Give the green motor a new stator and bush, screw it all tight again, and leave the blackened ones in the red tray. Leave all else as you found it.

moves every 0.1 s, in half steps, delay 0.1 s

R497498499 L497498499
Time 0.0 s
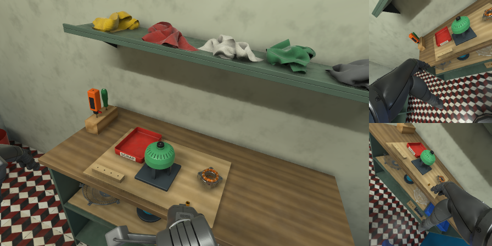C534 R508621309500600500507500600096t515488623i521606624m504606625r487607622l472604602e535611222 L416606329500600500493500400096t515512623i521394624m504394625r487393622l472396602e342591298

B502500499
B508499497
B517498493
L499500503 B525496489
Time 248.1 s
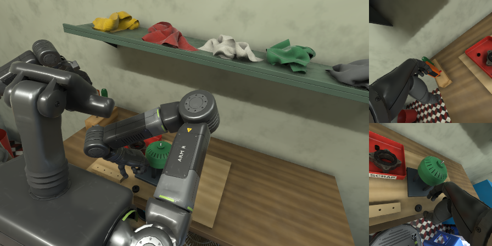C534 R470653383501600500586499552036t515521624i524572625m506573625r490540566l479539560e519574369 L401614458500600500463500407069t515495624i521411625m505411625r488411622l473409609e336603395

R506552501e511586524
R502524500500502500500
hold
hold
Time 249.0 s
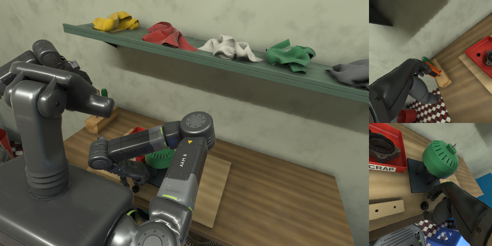C534 R471665384500600500588500547036t515521624i524572625m506573625r490540566l479539560e522591374 L401614458500600500463500407069t515495624i521411625m505411625r488411622l473409609e336603395

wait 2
R505512497
R508526498
R506532499
R504526499
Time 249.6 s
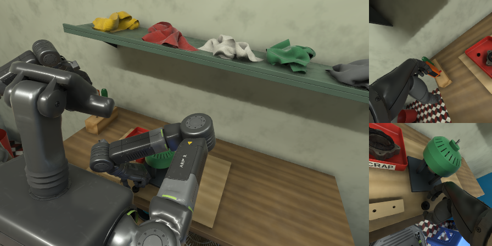C534 R472668384500600500588500547036t515521624i524572625m506573625r490540566l479539560e522593375 L401614458500600500463500407069t515495624i521411625m505411625r488411622l473409609e336603395

R502514498
hold
hold
Rt500502500i500498500m500498500
Rt500507500i500492500m500492500
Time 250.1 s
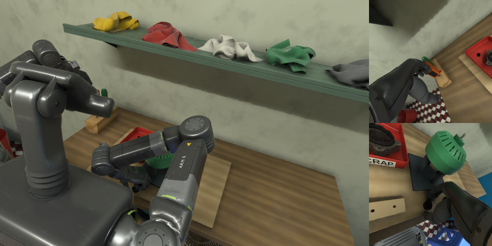C534 R472671384500600500588500547036t515521624i524572625m506573625r490540566l479539560e522595375 L401614458500600500463500407069t515495624i521411625m505411625r488411622l473409609e336603395

Rt500506500i500494500m500494500
Rt500506499i500497499m500498499r500500499l500500499
Rt501515496i499493498m500494497r500500497l500500498
Rt502523493i499489497m499490496l501500497
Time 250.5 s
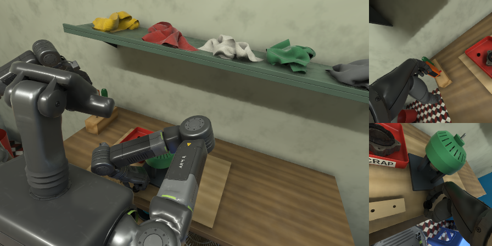C534 R472671384500600500588500547023t515528623i524567625m506567624r490540565l479539559e522595375 L401614458500600500463500407069t515495624i521411625m505411625r488411622l473409609e336603395

Rt502521493i499488497m499489497r500500497
Rr500500497l501501497
Rt502521493i498488497r500500497
Rm500490496r500500497l500500498
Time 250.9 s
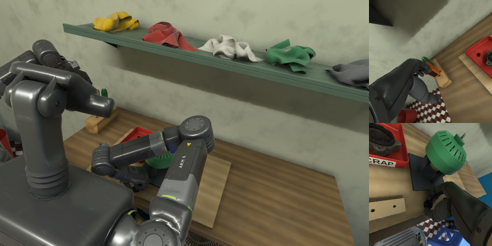C534 R472671384500600500588500547019t515531623i524565625m506565624r490540561l479539555e522595375 L401614458500600500463500407069t515495624i521411625m505411625r488411622l473409609e336603395

Rr500501497l500500498
hold
R502486498r500501498l500501498
R500464498502498500500e499468494
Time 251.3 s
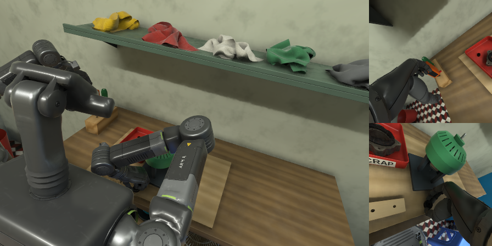C534 R472671384500600500588500547019t515531623i524565625m506565624r490541558l479540553e522595375 L401614458500600500463500407069t515495624i521411625m505411625r488411622l473409609e336603395

R500436500502494500500e501428484
R498412500500486500500r499501499l500501499e500398469 Le500498500
R496400503500474500500e508394458
R495402507500462500500e523416454
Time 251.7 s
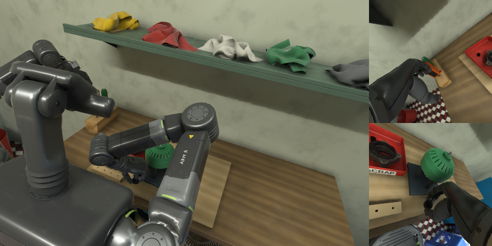C534 R472657384500600500584500554019t515531623i524565625m506565624r490541557l478541552e522583372 L401614458500600500463500407069t515495624i521411625m505411625r488411622l473409609e336603395

R498414511500452500500i498488496r500502499e541450459
R503432516500446500500e554474462
R508448521500442500500e560488463
R513460522500442500500
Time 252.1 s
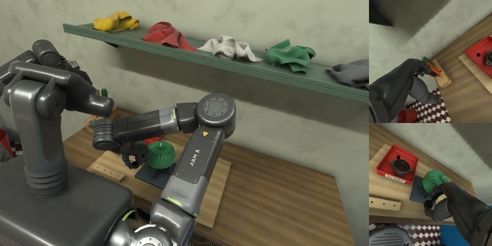C534 R471641387500600500561500580019t515531623i523565625m506565624r490543556l478541551e530570362 L401614458500600500463500407069t515495624i521411625m505411625r488411622l473409609e336603395

R519464525500442500500e576520464
R526470525500442500500e580536463
R530474526500442500500e579536457
R532476528502442500500
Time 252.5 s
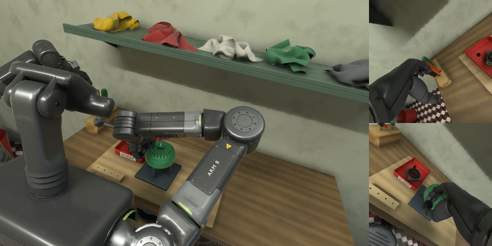C534 R476634393500600499523501597019t515531623i523565625m506565624r490543556l478541551e545573355 L401614458500600500463500407069t515495624i521411625m505411625r488411622l473409609e336603395

R534476528502440500500
R536478527500440500500
R537478529500440500500
R537480529502442500500
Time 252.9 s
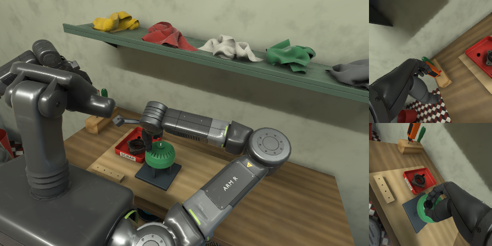C534 R483629399500600499481501598019t515531623i523565625m506565624r490543556l478541551e559581345 L401614458500600500463500407069t515495624i521411625m505411625r488411622l473409609e336603395

R536480527502442500500
R536482525500442500500
R533486522500444500500e513528493
R526492517502452500500
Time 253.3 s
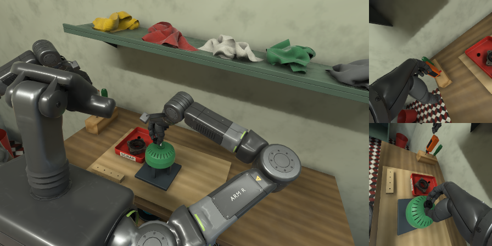C534 R490626406500600500443500582019t515531623i523565625m506565624r490543556l478541551e566589340 L401614458500600500463500407069t515495624i521411625m505411625r488411622l473409609e336603395

R518502510502464500500
R511514504500478500500
R504518499500490500500
R502510498
